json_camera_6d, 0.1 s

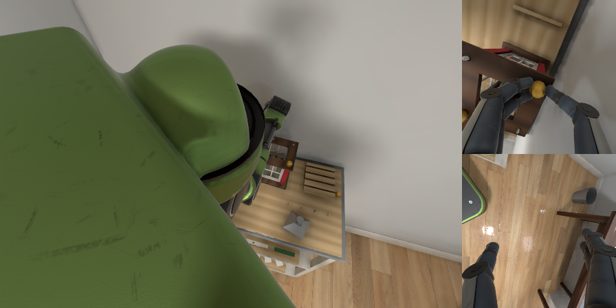R 405 717 578, 43 51 75, 90 -28 -33, 126, tips 0 -75 146, 12 74 147, -12 74 147. L 183 -93 1030, 0 62 78, 5 -78 62, 17, tips 0 17 145, 12 -17 146, -12 -17 146. Base. Head 68 55. Camera 998, 0 -58 -82
{"right": {"position": [0.405, 0.717, 0.578], "rotation": [-0.038, -0.815, 0.578, 0.904, -0.275, -0.328], "gripper": 0.126, "thumb": [0.000, -0.075, 0.146], "index": [0.012, 0.074, 0.147], "middle": [-0.012, 0.074, 0.147]}, "left": {"position": [0.183, -0.093, 1.030], "rotation": [-0.999, -0.038, 0.028, 0.047, -0.784, 0.619], "gripper": 0.017, "thumb": [0.000, 0.017, 0.145], "index": [0.012, -0.017, 0.146], "middle": [-0.012, -0.017, 0.146]}, "base": [0.000, 0.000, 0.000], "head": [1.181, 0.952]}

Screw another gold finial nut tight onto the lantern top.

{"right": {"position": [0.405, 0.717, 0.578], "rotation": [-0.038, -0.815, 0.578, 0.904, -0.275, -0.328], "gripper": 0.126, "thumb": [0.000, -0.075, 0.146], "index": [0.012, 0.074, 0.147], "middle": [-0.012, 0.074, 0.147]}, "left": {"position": [0.182, -0.096, 1.030], "rotation": [-0.962, 0.226, -0.153, -0.272, -0.761, 0.589], "gripper": 0.019, "thumb": [0.000, 0.019, 0.145], "index": [0.012, -0.019, 0.146], "middle": [-0.012, -0.018, 0.146]}, "base": [0.000, 0.000, 0.000], "head": [1.181, 0.952]}
